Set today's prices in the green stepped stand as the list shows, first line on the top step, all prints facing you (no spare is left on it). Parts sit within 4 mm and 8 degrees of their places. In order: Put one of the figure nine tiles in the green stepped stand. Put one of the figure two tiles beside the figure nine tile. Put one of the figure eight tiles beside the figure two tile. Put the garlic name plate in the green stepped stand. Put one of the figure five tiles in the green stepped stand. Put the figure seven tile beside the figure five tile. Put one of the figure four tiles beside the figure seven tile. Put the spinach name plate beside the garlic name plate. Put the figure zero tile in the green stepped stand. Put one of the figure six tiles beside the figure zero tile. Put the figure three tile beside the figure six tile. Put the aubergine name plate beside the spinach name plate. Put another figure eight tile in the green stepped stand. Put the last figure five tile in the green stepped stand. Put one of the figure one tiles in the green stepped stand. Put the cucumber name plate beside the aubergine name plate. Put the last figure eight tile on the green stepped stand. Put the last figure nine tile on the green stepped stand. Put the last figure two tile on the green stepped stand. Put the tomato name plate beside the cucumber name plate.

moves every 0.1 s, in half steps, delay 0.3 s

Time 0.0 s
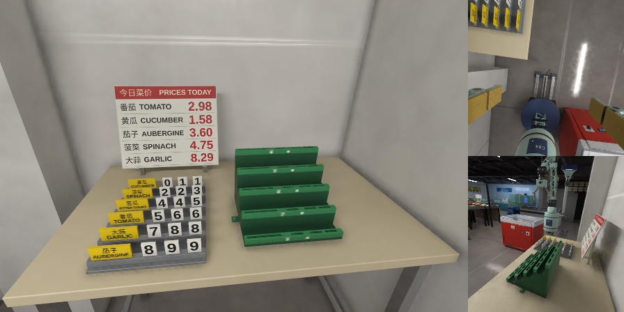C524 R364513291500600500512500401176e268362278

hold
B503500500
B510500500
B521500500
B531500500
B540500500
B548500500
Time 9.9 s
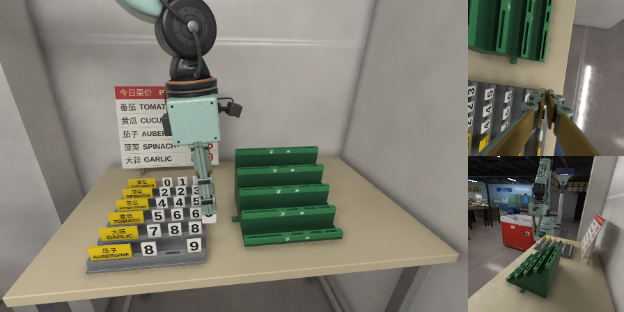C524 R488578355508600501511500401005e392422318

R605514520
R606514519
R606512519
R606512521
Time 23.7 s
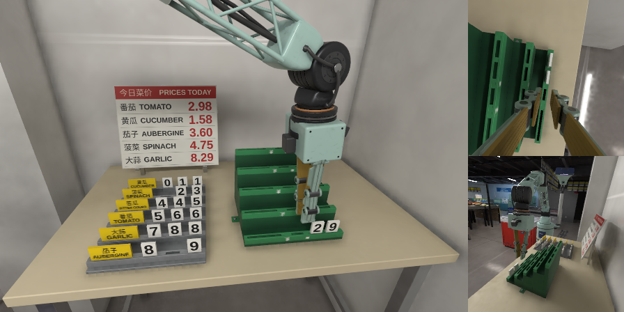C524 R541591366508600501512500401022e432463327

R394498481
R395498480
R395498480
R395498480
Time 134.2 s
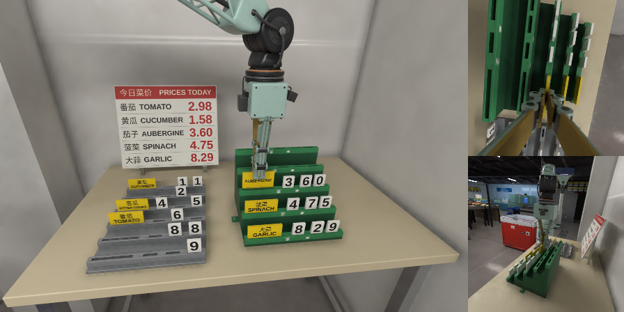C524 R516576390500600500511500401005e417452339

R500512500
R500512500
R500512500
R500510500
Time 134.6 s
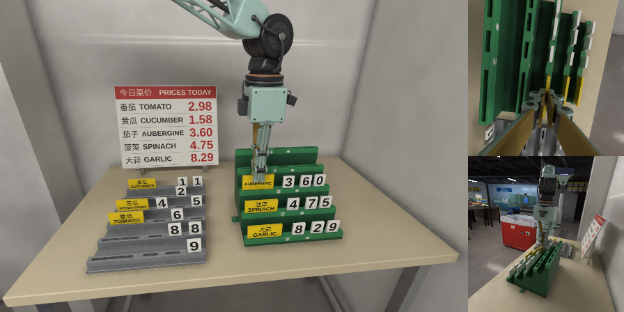C524 R516579390500600500511500401005e418453339

R500506500
R500504500500500500516
hold
hold
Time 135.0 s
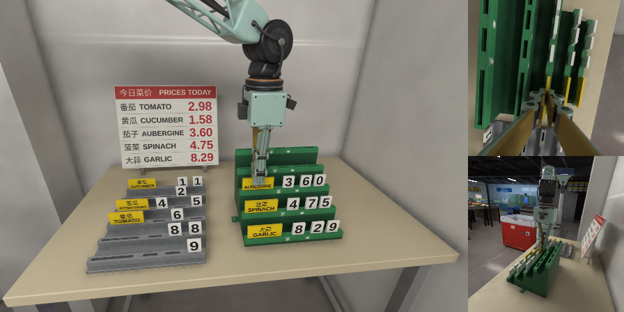C524 R516581390500600500511500401005e418453340

hold
hold
hold
hold
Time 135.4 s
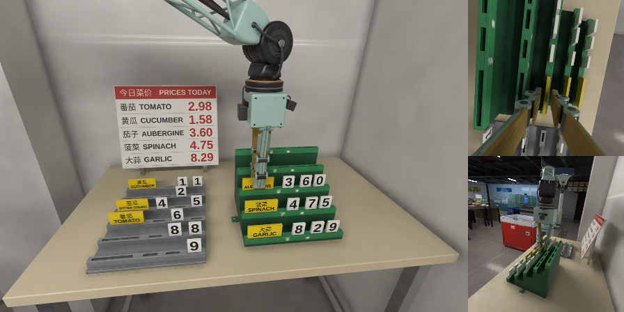C524 R516582390500600500511500401022e418454340

hold
R499478498
R494458497501500497500
R471448484502500495500
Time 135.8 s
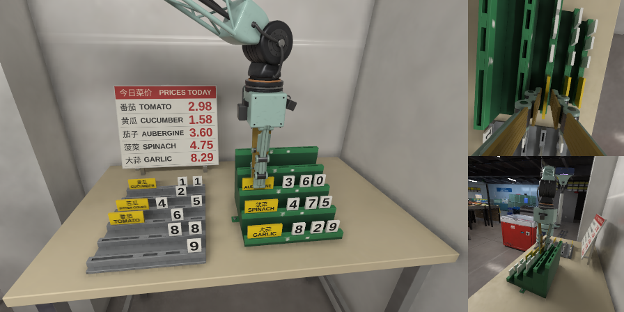C524 R516581390500600500511500401022e418454340

R444456469500500491500
R421480457500500488500
R412508453501500486500
R407526448501500486500
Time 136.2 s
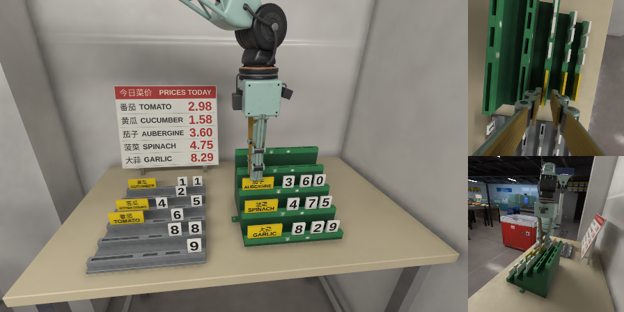C524 R512573388503600501511500401022e414447337

R406526449499500487500
R409530452500500488500
R415540453499500489500
R430558461500500491500
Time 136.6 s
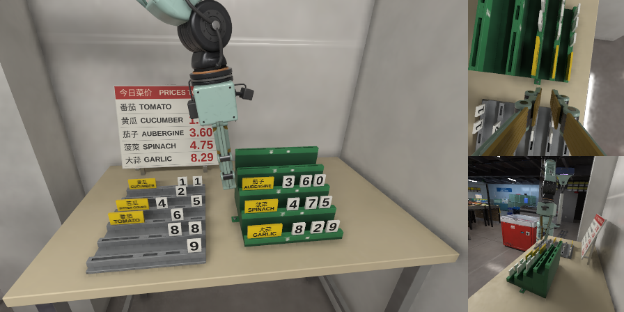C524 R493576377516599503511501401022e395428329

R449576474499500494500
R472580483498500497500
R490570494
R496548497498500501500
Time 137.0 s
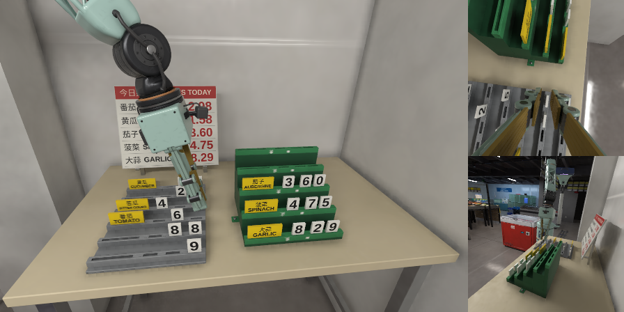C524 R475586368526596504512501401022e383419325

R500532500
R500514500
hold
hold
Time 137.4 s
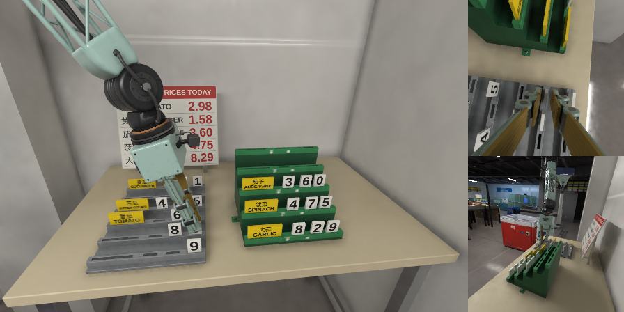C524 R473600366527596503512500401022e389423329

hold
R500500500500500500478
hold
hold
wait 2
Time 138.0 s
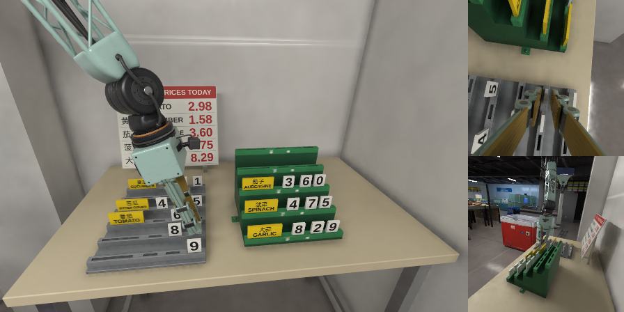C524 R473601366527596503512500401022e390424329

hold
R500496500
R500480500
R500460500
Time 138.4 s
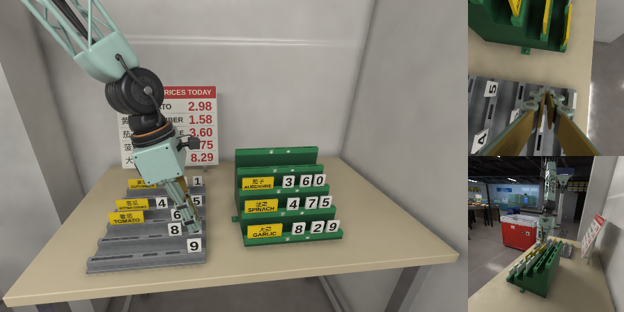C524 R473601366527596503512500401005e390424329

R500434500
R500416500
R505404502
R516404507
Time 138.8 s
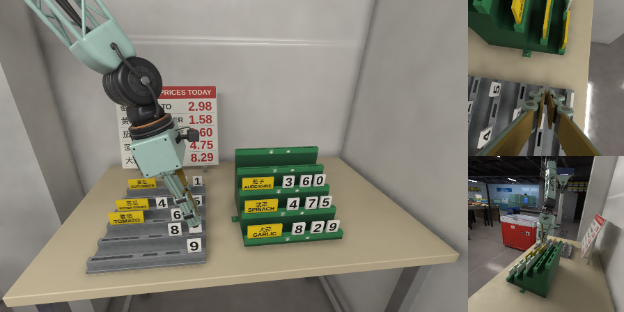C524 R473595366528596503512500401006e387422328

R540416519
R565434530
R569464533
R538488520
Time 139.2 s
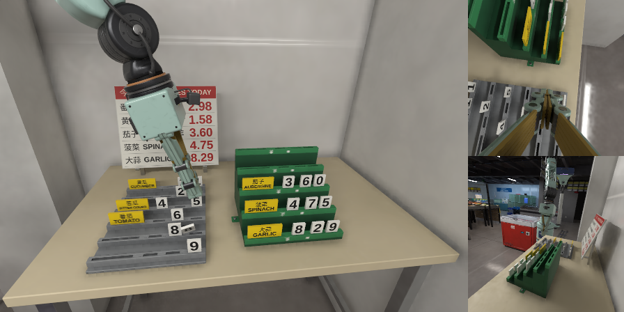C524 R476574367528596504512500401000e377414322

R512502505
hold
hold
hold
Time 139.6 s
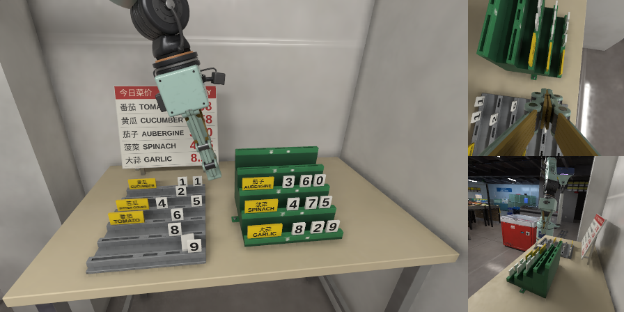C524 R486567373526597503512500401000e380416323

R492510493502512503540
R483522486504526507540
R483526482506532506540
R484522484506534506540
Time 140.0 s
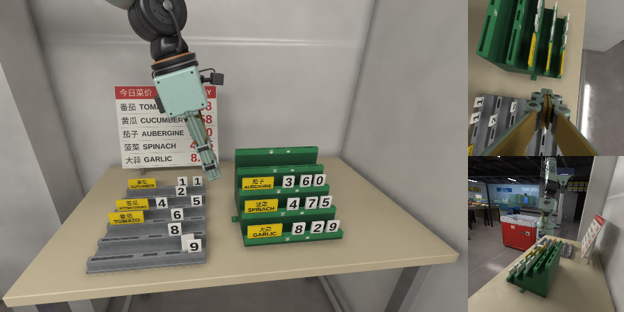C524 R486568372527596503511500401000e380416323

R483518486506534506539
R484518488504534507500
R486518487504534507500
R489518488504536507500
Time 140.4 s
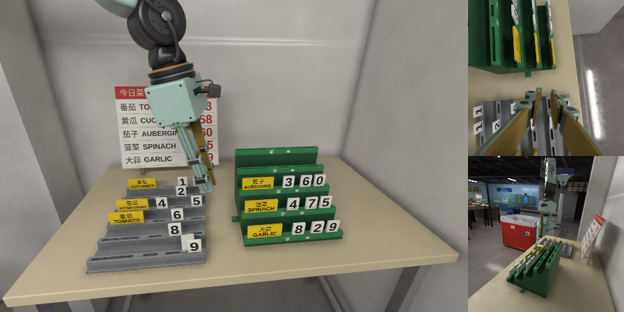C524 R482573369523597501486505401028e382417323

R486516487503536505500
R487516489503534505500
R488518491503534505500
R490518490501534506500
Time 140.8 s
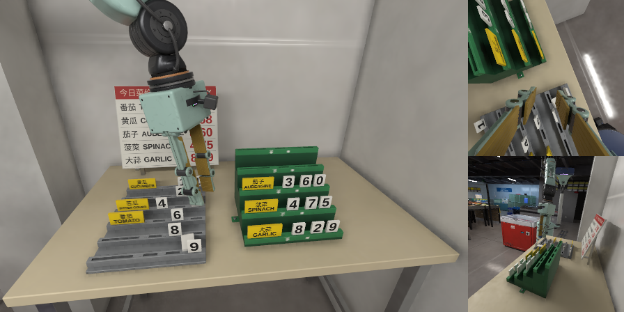C524 R479577366518598499459507409046e383418324

R488516491501534506500
R488518491501536506500
R488518491501536506500
R490520490500534504500
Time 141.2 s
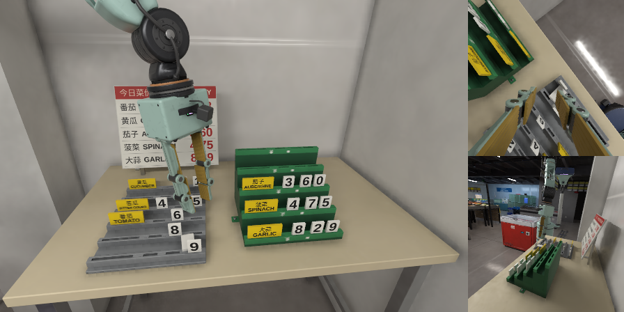C524 R476580364514599497436506423046e385420324

R490522490500534504500
R490524490500536504500
R490526490500536504500
R491530491499534503500
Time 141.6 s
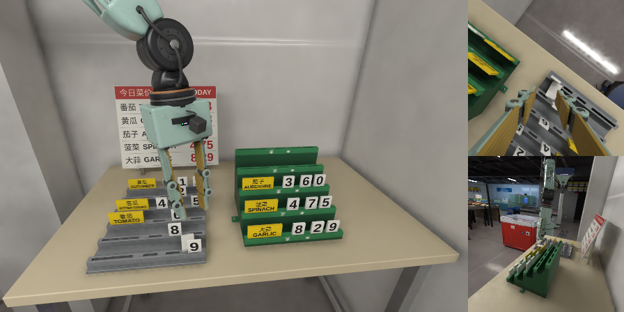C524 R474585361509599494418504443046e388421325

R491538491499528503500
R492544493499520503500
R494538494498510501500
R496528497
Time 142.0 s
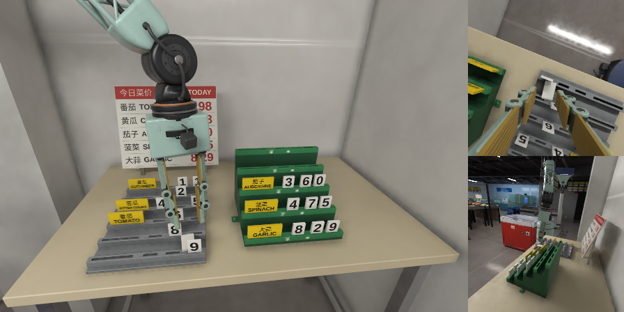C524 R472591360505600493405502467046e392424326

R497514499500500500500
hold
hold
R502500499
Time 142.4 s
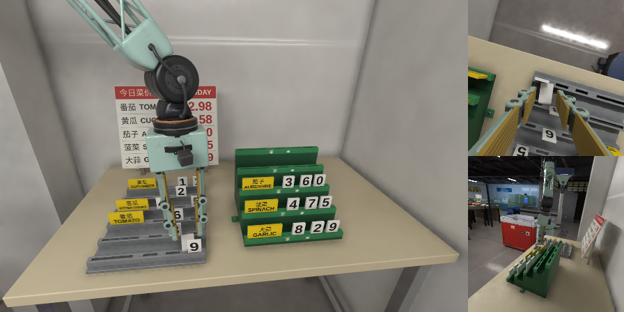C524 R470599358503600491403501474046e396428329

R503504496
R502508495501500502500
R502510495
R501510497
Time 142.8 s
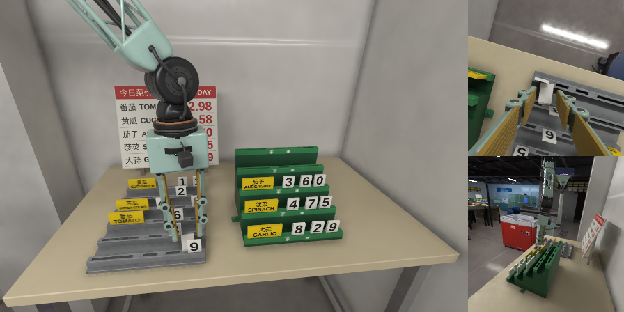C524 R471599358503600492403501474046e396428329

R500508500
R500510500
R500510500
R500510500
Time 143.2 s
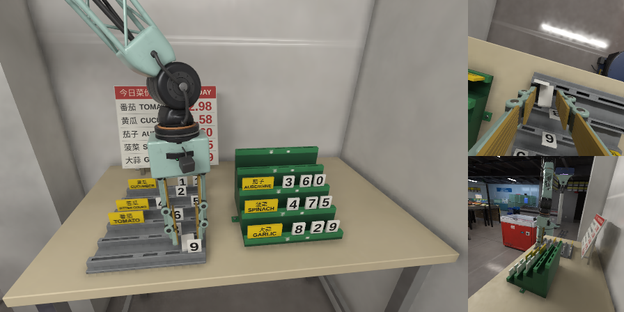C524 R471601358502600492403500474046e398429328

R500510500
R500512500
R500508500
R500506500
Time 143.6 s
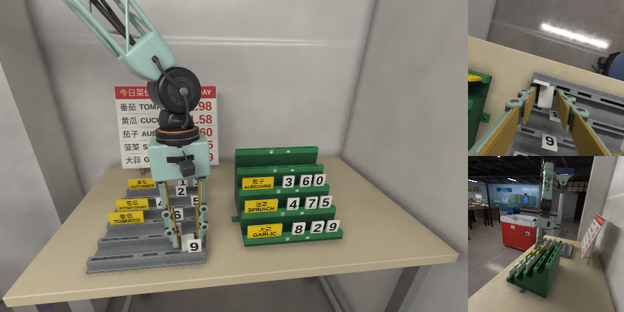C524 R471603358502600492403500474046e399430329

hold
hold
hold
R500500500500500500460
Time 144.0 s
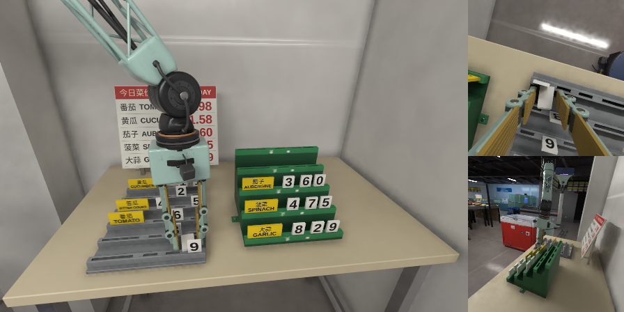C524 R471605358502600492403500474046e400431329

R500500500500500500460
R500500500500500500460
R500500500500500500463
hold
hold
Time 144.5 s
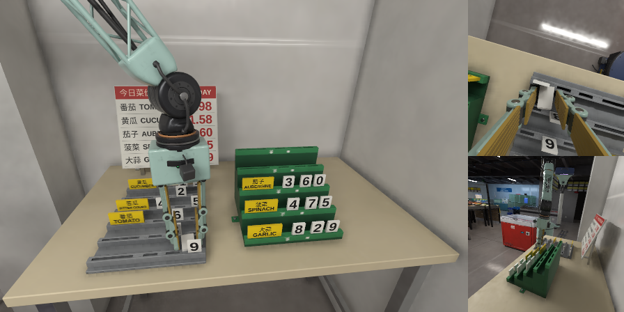C524 R471605358502600492403500474037e400431329

R500498500
R500494500
R500490500
R500484500
R500474500
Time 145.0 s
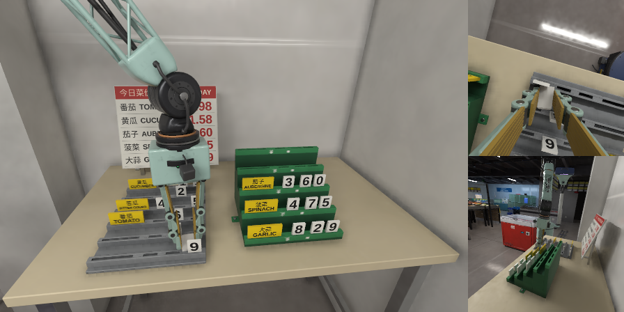C524 R471605358502600492403500474031e400431329

R500460500
R500446500
R500428500
R491418496498502501500
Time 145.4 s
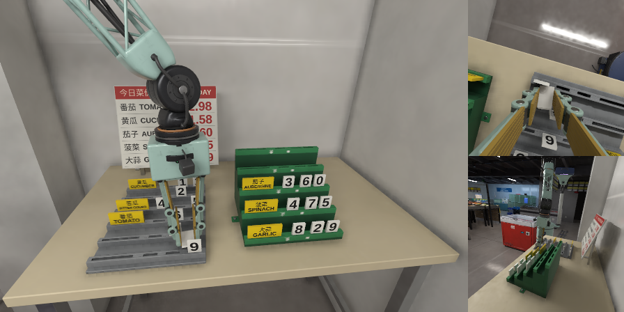C524 R471601358503600492403500474031e398429328

R473424488499506503500
R457454480499510503500
R442508473499514503500
R435550470499514503500
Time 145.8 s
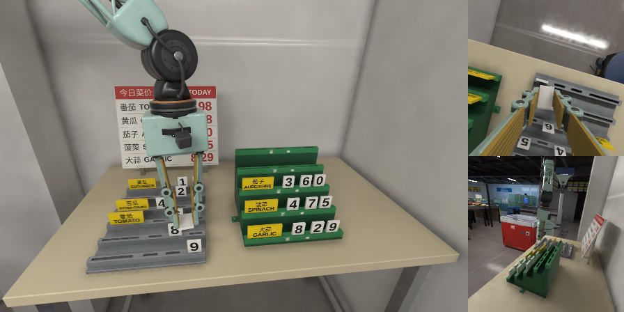C524 R470586357503600492403501475031e390422324

R440568469498512501500
R451562477498510501500
R466558484
R481548490499502503500
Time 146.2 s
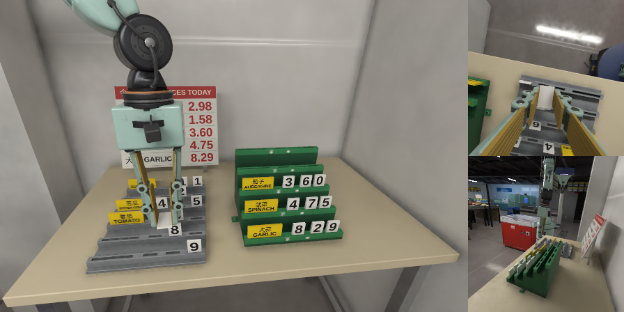C524 R458586352502600492401501483031e383417321

R491534496
R497520499
R500508500
hold
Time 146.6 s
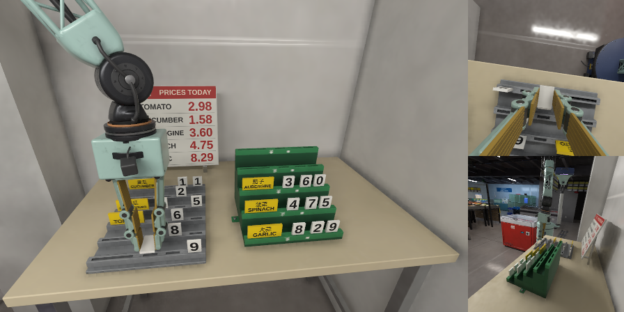C524 R450598348501600491401500488031e386420323

hold
hold
R499504498502500499500
R499508498
R499510498503498501500
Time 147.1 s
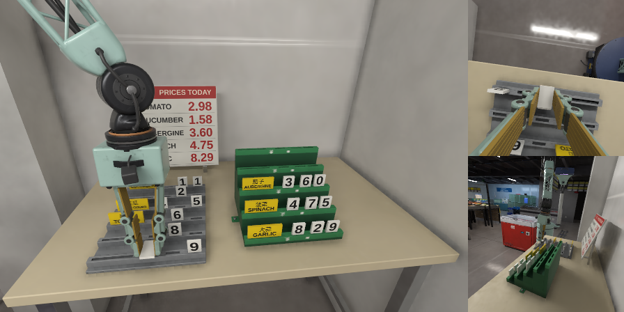C524 R450601348501600491401500488031e388421324

R500508500
R500506500502500499500
R500506500
R500506500
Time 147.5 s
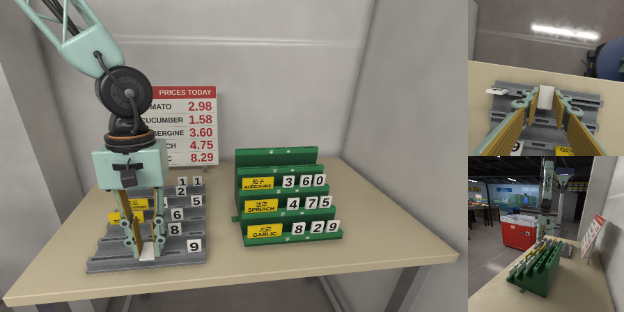C524 R450602348501600492401500488031e389421324

R500506500
R500506500
R500504500500500500515
hold
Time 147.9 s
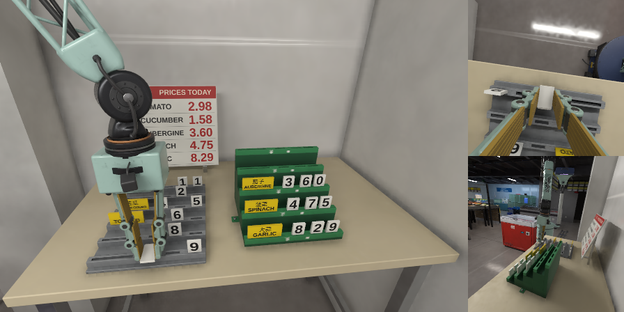C524 R450604347502600493401501488031e389422324

hold
R500502500
hold
hold
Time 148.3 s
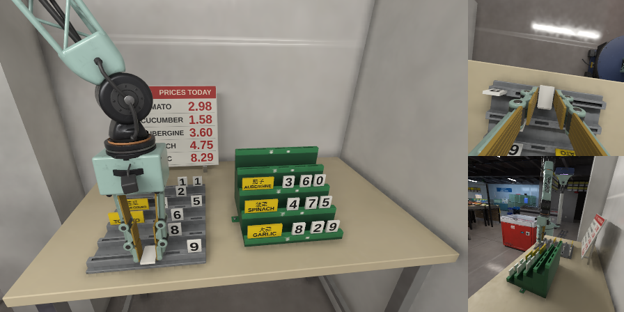C524 R450605347501600493401501488044e390422324

R500498500
R500492500
R500482500
R500478500503500501500
R498482497514500504500
R501488493528500505500
